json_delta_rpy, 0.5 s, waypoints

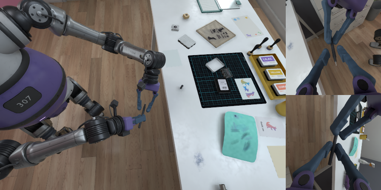R 557 264 112, 27 72 -64, 66 34 67, 7. L 537 309 120, 32 -66 -68, -90 -44 1, 23. Camera 669 141 706, -27 33 -91, 76 65 0

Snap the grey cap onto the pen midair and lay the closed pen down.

{"right": {"position": {"x": -0.2, "y": -0.1, "z": 0.1}, "rotation": {"roll": 0.0, "pitch": -0.1, "yaw": 0.0}, "grip": 0.00}, "left": {"position": {"x": 0.2, "y": 24.4, "z": 17.4}, "rotation": {"roll": -0.6, "pitch": -0.3, "yaw": 2.5}, "grip": 0.32}}
